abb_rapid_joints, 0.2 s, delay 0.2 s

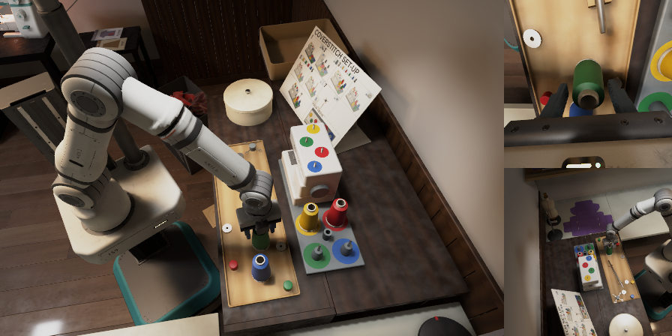R joints -45 28 114 0 38 -114, 398 338 953, 0 0 -100, 35 94 0, 60. Torso joints 537. Base. Camera 721 135 1762, -52 31 -80, 57 82 -5
MoveAbsJ [-45.1,27.7,114.3,-0.1,37.8,-114.1], vmax, fine, tool0;
g_MoveTo 59.6;
Set_torso [537.3];
Set_base [0.0,0.0,0.0];

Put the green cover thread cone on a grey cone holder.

MoveAbsJ [-45.1,27.6,114.2,-0.1,37.9,-114.1], vmax, fine, tool0;
g_MoveTo 50.3;
Set_base [0.1,0.0,0.0];
